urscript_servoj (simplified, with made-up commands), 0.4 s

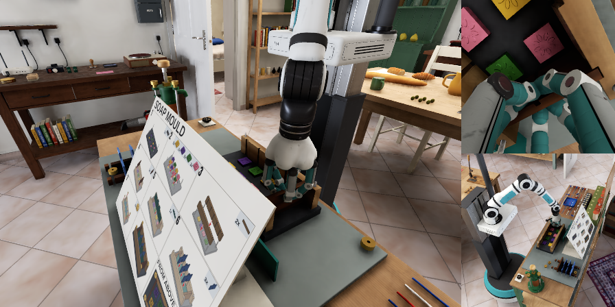R joints -43 54 95 -1 30 -47, 467 378 85, 1 0 -100, 0 100 0, 9, tips 0 -8 143, 10 -8 144, 6 14 145, -7 13 146, -10 -8 144. Torso joints 781. Base. Camera 782 674 441, -43 -74 -52, -86 50 0
servoj([-0.7499, 0.9416, 1.6584, -0.0092, 0.5303, -0.8138])
rq_move(240)
set_thumb([0.000, -0.008, 0.143])
set_index([0.010, -0.008, 0.144])
set_middle([0.006, 0.014, 0.145])
set_ring([-0.007, 0.013, 0.146])
set_little([-0.010, -0.008, 0.144])
set_torso([0.781])
set_base([0.000, 0.000, 0.0000])

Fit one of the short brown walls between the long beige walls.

servoj([-0.7487, 0.9453, 1.6585, -0.0093, 0.5253, -0.8146])
rq_move(252)
set_thumb([0.000, -0.009, 0.143])
set_index([0.010, -0.008, 0.145])
set_middle([0.006, 0.014, 0.146])
set_ring([-0.007, 0.013, 0.147])
set_little([-0.010, -0.008, 0.145])
set_base([0.000, 0.000, -0.0003])
